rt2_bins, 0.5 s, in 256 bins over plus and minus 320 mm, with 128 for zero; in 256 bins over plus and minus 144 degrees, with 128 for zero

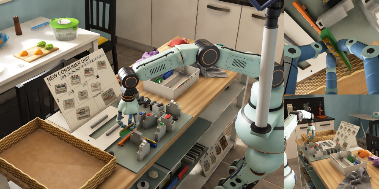R 401 552 128, 1 1 -100, -40 92 0, 16, tips 0 -15 145, 16 9 146, -13 6 145. Base. Camera -359 1491 1074, 50 -68 -54, -81 -59 0

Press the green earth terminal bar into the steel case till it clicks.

0 147 78 132 129 128 91 255 128 128 128 127 127 127 129 128 128 128 128 128
